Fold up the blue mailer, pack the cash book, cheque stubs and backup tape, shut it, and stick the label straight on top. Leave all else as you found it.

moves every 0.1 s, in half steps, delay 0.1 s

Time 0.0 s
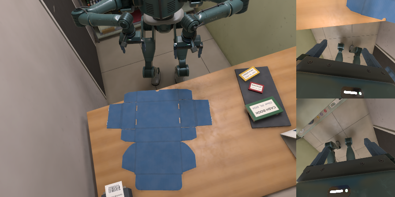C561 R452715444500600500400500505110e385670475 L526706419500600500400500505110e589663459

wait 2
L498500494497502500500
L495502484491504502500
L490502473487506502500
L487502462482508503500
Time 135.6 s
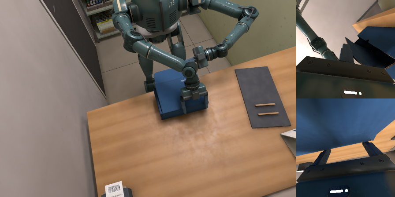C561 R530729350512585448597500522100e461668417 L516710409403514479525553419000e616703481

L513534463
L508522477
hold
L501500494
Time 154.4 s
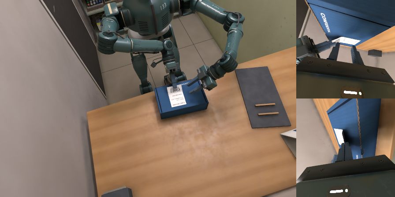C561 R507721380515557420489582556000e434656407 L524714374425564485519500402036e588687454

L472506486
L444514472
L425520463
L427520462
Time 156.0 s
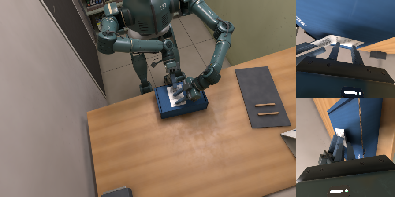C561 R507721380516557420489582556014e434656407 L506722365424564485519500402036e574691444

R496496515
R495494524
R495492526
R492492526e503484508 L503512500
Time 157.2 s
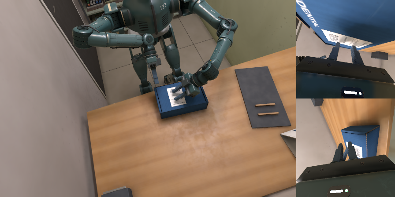C561 R482709380516557420490582556016e408649411 L505722370425565485519500402036e579691447

R456484485
R484496495 L500506503
L500490513
L497476522
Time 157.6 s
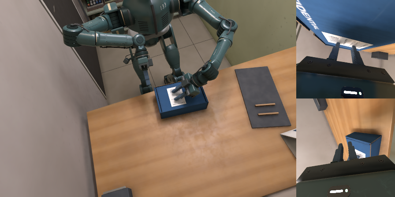C561 R474706378516557420489582556016e396649416 L505723371425564485519500402036e579692447

L493480525
L495502524
R502500499 L498522514
L499526506
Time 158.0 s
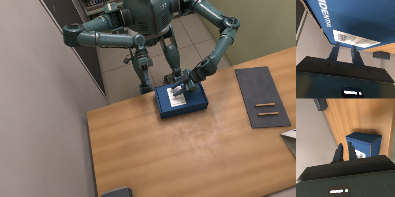C561 R474706378516557419489582556016e396649416 L504721376425565485519500402036e582690449

L500518503
hold
hold
hold
hold
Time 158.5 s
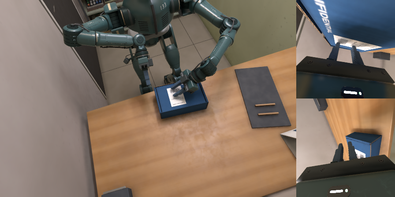C561 R474706378516557419489582556016e396649415 L504723376425564485519499402036e583692450

hold
R500500497
hold
R500500497
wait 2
L502488499
L502472499e498474494
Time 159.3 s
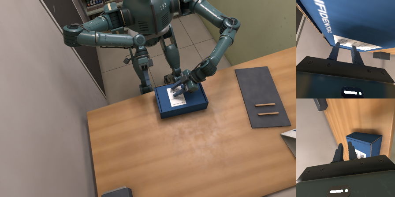C561 R474706378516557419489582556016e396649415 L504723376425564485519499402036e583692450

L499470498e499480498
Le500492500
hold
hold
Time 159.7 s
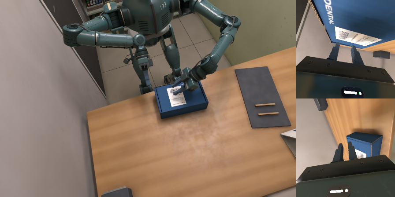C561 R475706378516557419489582556016e396648415 L504718376425564485519500402036e583689450

hold
hold
hold
L500500497
hold
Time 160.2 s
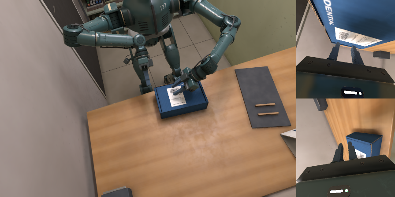C561 R475706378516557419489582556016e396649416 L504719376425565485519500402036e583689450

hold
hold
R500500500500500500540 L511482504500500500540
R500500500500500500540 L527464510500500500540
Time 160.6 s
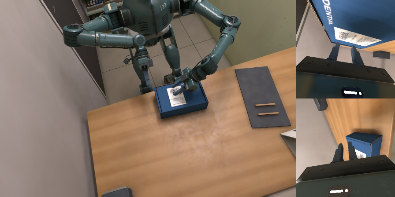C561 R474706378516557419489582556016e396649416 L504719376425565486519500402036e583689450

R500500500500500500540 L549462516500500500540
R500500500500500500540 L568472522500500500540
R500500500501500502540 L578480524500500500540
R500500500500500500540 L582484526500500500540
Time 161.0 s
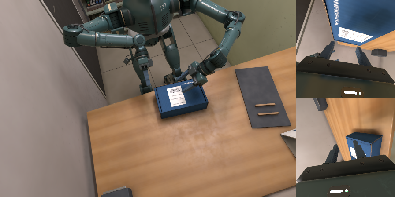C561 R474706378516557420489582556051e396649416 L516711379425565485519500402072e588686454

R500500500500500500540 L581486525500500500534
R500500500500500500540 L579486526
R500500500500500500536 L575486524
L565488521
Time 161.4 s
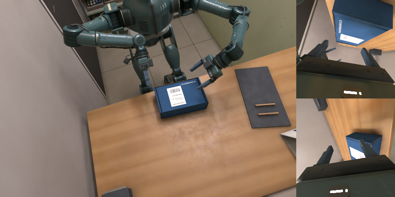C561 R474706378516557420489582556087e396649416 L533708385425564485519500402108e596686463

L541494512
R500500500 L515498504
hold
hold
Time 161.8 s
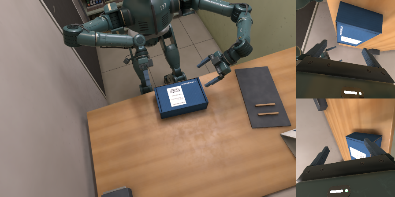C561 R474706378516557420489582556110e396649416 L540707387425564485519500402110e599686468

hold
hold
hold
hold
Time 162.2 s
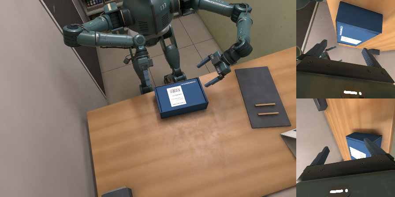C561 R474706378516557420489582556110e396649416 L540707387425564485519500402110e599686468

hold
hold
hold
hold
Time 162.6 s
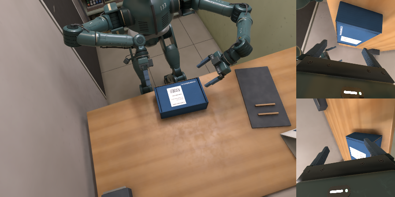C561 R474706378516557420489582556110e396649416 L540707387425564485519500402110e599686468

done
